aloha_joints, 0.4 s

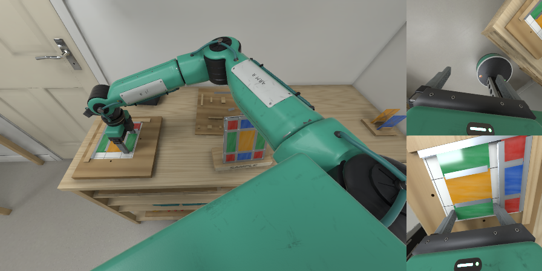R joints 93 8 -105 82 -85 75 10, 592 56 35, 0 0 -100, 90 -44 0, 89. L joints 127 83 -100 127 110 -108 47, 384 402 274, 0 0 -100, 0 -100 0, 110. Torso joints 584. Base. Head -28 52. Camera 121 -33 548, 54 -29 -79, -47 -88 0
[2.210, 1.444, -1.744, 2.219, 1.923, -1.884, 0.824, 1.00, 1.615, 0.134, -1.839, 1.434, -1.489, 1.313, 0.175, 0.81, 0.584, 0.000, 0.000, 0.000, -0.489, 0.904]

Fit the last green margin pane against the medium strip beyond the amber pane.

[2.210, 1.443, -1.744, 2.218, 1.923, -1.884, 0.824, 1.00, 1.615, 0.139, -1.841, 1.443, -1.492, 1.311, 0.178, 0.90, 0.584, 0.000, 0.000, 0.000, -0.489, 0.904]
